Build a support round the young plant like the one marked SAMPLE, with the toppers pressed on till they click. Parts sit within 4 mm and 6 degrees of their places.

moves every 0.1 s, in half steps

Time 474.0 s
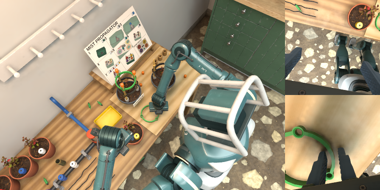C564 R503811368500600500600500504021e532695402 L464713292499600500564501577110e453692226

hold
hold
hold
hold
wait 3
R500480500e515494515
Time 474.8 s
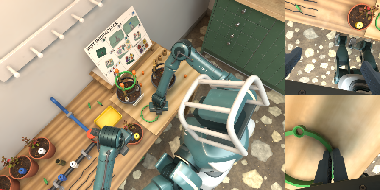C564 R503811368500600500600500505006e532695402 L464713292499600500564501577110e453692226

R501460498e527490526
R506446494500502500500e536486533
R515438490500506500500e544492540
R521422486500510500500e555492546
R526408487500514500500e557478538
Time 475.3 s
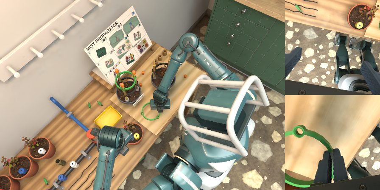C564 R506795366500600500600500500006e542692411 L464713292499600500564501577110e453692226

R528402490500514500500
R529402493498514499500
R529402497499514497500
R528402504501514498500
R528400511500514500500e571448504
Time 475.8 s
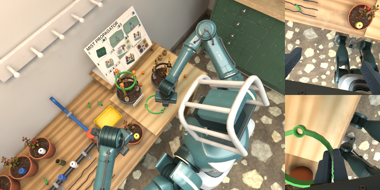C564 R513769365500600500599500487006e558679415 L464713292499600500564501577110e453692226

R529402518500514500500
R527404526501514498500
R524408536499514497500
R523414546498514499500
R520420559500514500500e580494507
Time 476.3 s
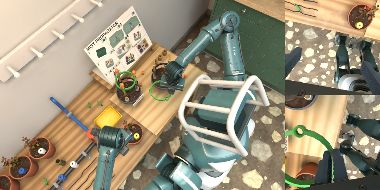C564 R520743374500600500597500474006e580671417 L464713292499600500564500577110e453692226

R520432572500512500500e572500505
R516444584501512498500
R510464594501514498500
R505482600502514501500
R503502599502512501500
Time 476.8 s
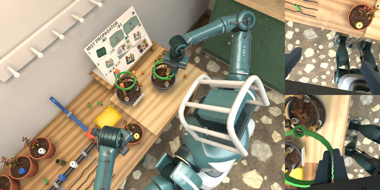C564 R524730396500600499593500462006e596676420 L464713292499600500564501577110e453692226

R499516593503510499500
R497524573e510518507
R498526549
R500514525
hold
